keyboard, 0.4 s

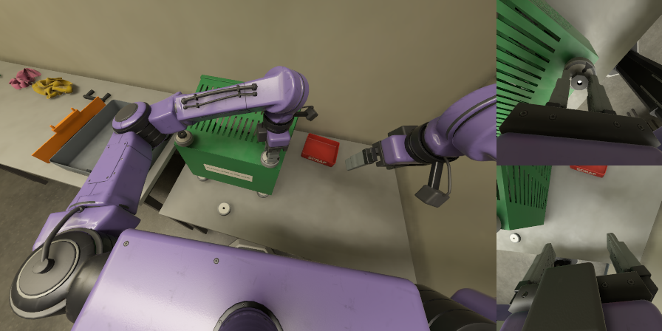R 302 350 210, -1 95 30, 100 0 2, 91. L 68 414 285, 0 100 0, 11 0 -99, 32. Base. Head 9 60. Camera 748, 0 86 51, 100 0 0

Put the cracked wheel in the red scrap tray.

L> q11 x32
